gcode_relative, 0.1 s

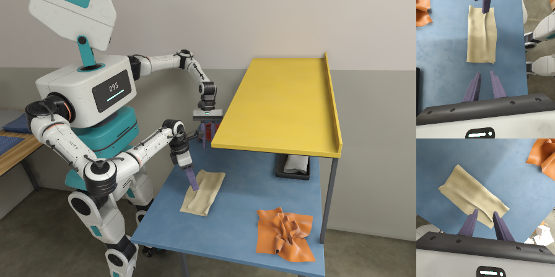R 440 -24 93, 15 9 -98, 57 -82 1, 44. L 406 220 107, 8 -35 -93, -98 -22 0, 28. Base. Camera 887 -815 841, -36 77 -52, 92 37 -9

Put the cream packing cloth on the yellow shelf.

T1 G91 G1 X-1.1 Y4.0 Z0.8 A0.2 B-0.4 C-3.6 S44.2
T2 G91 G1 X0.7 Y3.8 Z1.3 A-0.6 B0.1 C0.2 S28.3
